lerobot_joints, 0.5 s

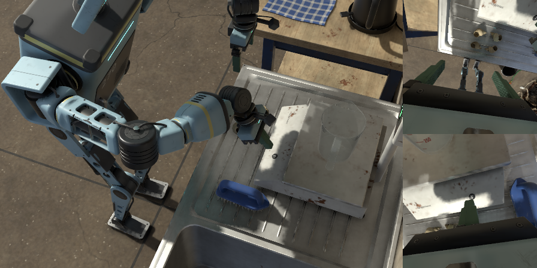R joints 117 18 -105 84 -110 66 -107, 632 -69 109, 51 2 -86, 1 -100 -2, 0. L joints 134 30 -100 95 -68 91 -117, 481 132 243, 0 0 -100, 0 -100 0, 110. Torso joints 465. Camera 811 -888 1397, -25 51 -83, 93 37 -5
{"right_j1.pos": 117.0, "right_j2.pos": 18.4, "right_j3.pos": -105.2, "right_j4.pos": 84.0, "right_j5.pos": -110.4, "right_j6.pos": 65.8, "right_j7.pos": -107.1, "right_grip.pos": 0, "left_j1.pos": 134.1, "left_j2.pos": 30.3, "left_j3.pos": -99.7, "left_j4.pos": 95.3, "left_j5.pos": -68.3, "left_j6.pos": 91.4, "left_j7.pos": -116.6, "left_grip.pos": 100, "t1.pos": 464.7}

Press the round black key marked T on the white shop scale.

{"right_j1.pos": 116.6, "right_j2.pos": 18.4, "right_j3.pos": -105.5, "right_j4.pos": 83.6, "right_j5.pos": -110.9, "right_j6.pos": 65.4, "right_j7.pos": -107.2, "right_grip.pos": 0, "left_j1.pos": 134.1, "left_j2.pos": 30.3, "left_j3.pos": -99.7, "left_j4.pos": 95.2, "left_j5.pos": -68.3, "left_j6.pos": 91.4, "left_j7.pos": -116.6, "left_grip.pos": 100, "t1.pos": 464.7}
